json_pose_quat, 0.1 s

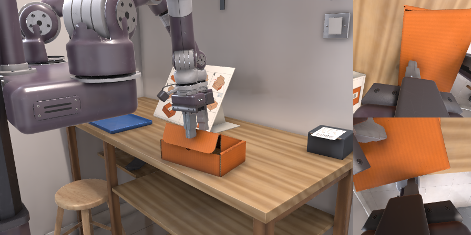R 396 -39 122, 3 -6 -100, 15 -99 6, 0. L 507 25 105, 2 -17 -99, -99 -16 0, 0. Base. Camera -207 -747 428, 59 76 -26, 78 -62 -3
{"right": {"position": [0.396, -0.039, 0.122], "rotation": [0.031, 0.997, 0.074, 0.013], "gripper": 0.000}, "left": {"position": [0.507, 0.025, 0.105], "rotation": [0.056, 0.759, -0.645, 0.064], "gripper": 0.000}, "base": [0.000, 0.000, 0.000]}

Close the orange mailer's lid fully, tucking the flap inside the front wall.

{"right": {"position": [0.384, -0.042, 0.129], "rotation": [0.026, 0.994, 0.098, 0.038]}, "left": {"position": [0.522, 0.021, 0.110], "rotation": [0.053, 0.763, -0.641, 0.067]}}
